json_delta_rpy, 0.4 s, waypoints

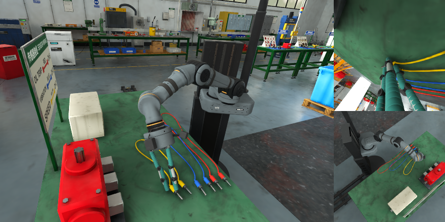R 667 -257 22, 45 35 -82, -64 -52 -57, 26. Base. Camera 1120 -276 539, -89 -3 -45, -6 100 6

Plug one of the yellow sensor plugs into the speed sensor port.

{"arm": {"position": {"x": 1.2, "y": 0.5, "z": -3.2}, "rotation": {"roll": -0.2, "pitch": 0.6, "yaw": -0.5}, "grip": 0.00}, "base": {"forward": -0.6, "left": -0.4, "turn_left": 0.0}}
